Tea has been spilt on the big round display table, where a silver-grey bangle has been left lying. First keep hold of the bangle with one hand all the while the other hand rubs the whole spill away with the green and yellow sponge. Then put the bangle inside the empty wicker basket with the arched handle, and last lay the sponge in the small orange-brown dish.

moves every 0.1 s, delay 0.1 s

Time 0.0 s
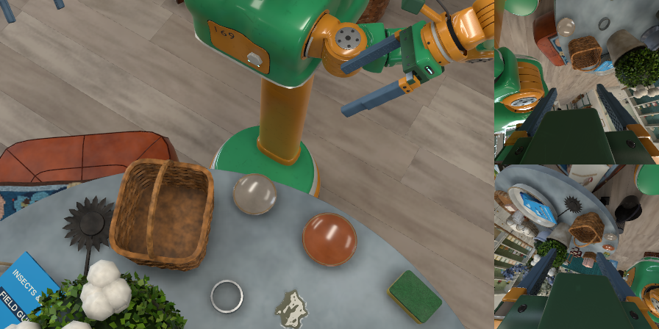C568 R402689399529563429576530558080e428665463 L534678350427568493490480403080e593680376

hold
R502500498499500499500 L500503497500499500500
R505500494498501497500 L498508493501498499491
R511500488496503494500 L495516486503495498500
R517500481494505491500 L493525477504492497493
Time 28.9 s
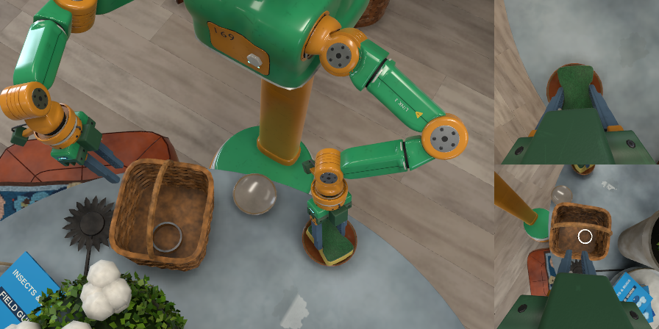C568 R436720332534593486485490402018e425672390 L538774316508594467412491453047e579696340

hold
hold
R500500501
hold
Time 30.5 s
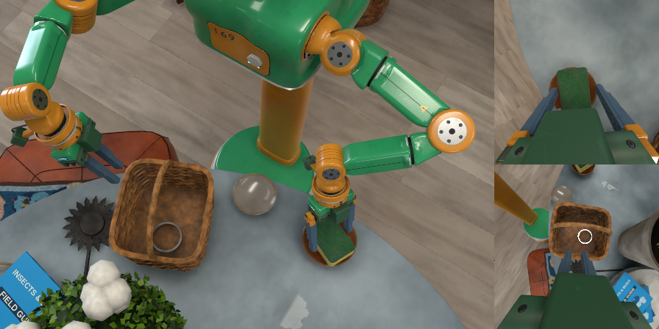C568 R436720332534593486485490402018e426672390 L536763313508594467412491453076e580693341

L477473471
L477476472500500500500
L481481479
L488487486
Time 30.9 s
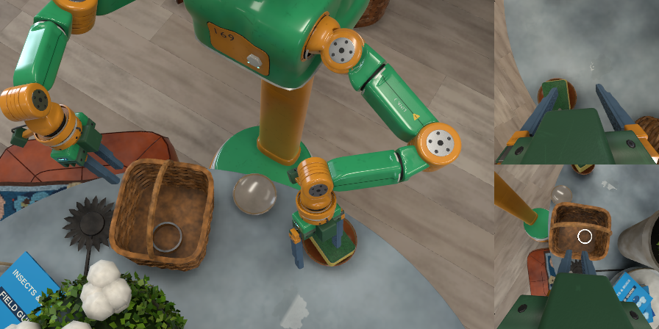C568 R436720331534593486485490402018e426672390 L527753301509594467412492453076e572696334

L493492493499500501500
hold
hold
hold
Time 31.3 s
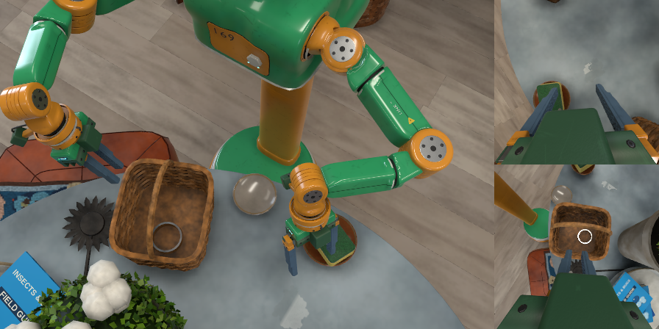C568 R436720331534593486485490402018e426672390 L525751299508594467412491453076e570697333

hold
hold
L500500500
hold
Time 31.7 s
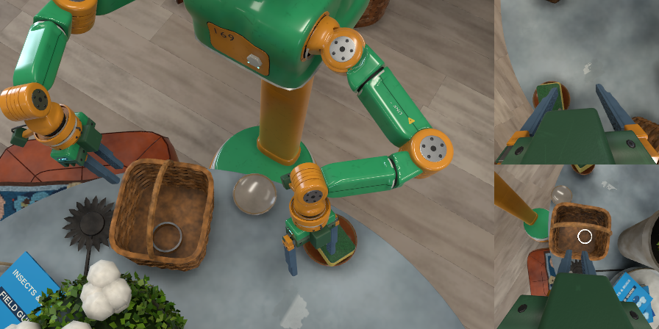C568 R436720331534593486485490402018e426672390 L525751299508594467412491453076e570697333

hold
hold
hold
hold
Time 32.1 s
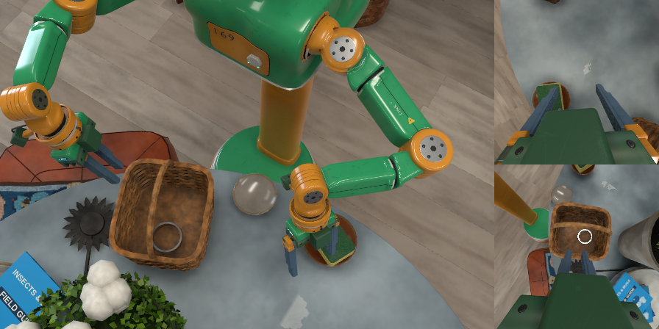C568 R436720331534593486485490402018e426672390 L525751299508594467412491453076e570697333

hold
hold
hold
hold
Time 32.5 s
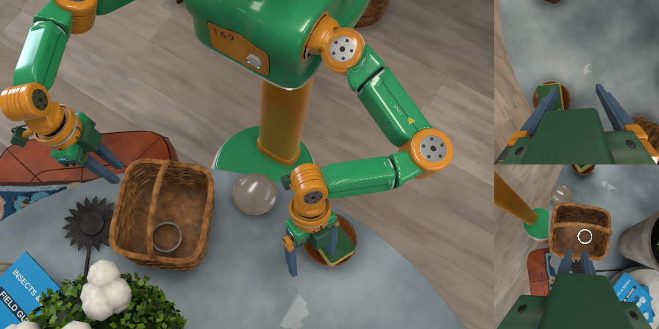C568 R436720331534593486485490402018e426672390 L525751299508594467412491453076e570697333

hold
hold
hold
hold
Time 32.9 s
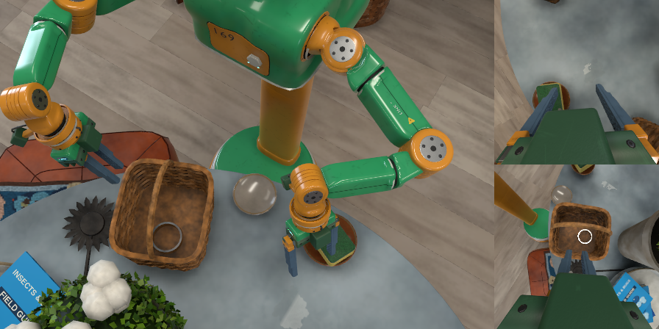C568 R436720331534593486485490402018e426672390 L525751299508594467412491453076e570697333

hold
hold
hold
hold
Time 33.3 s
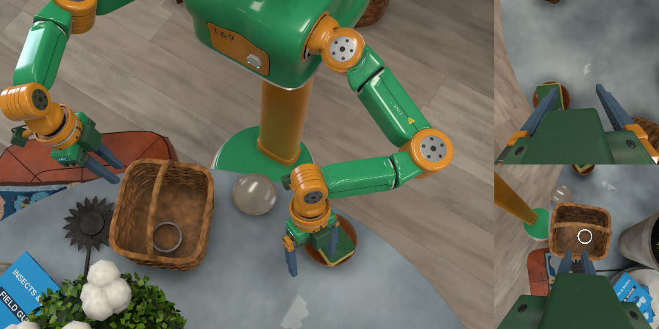C568 R436720331534593486485490402018e426672390 L525751299508594467412491453076e570697333

done
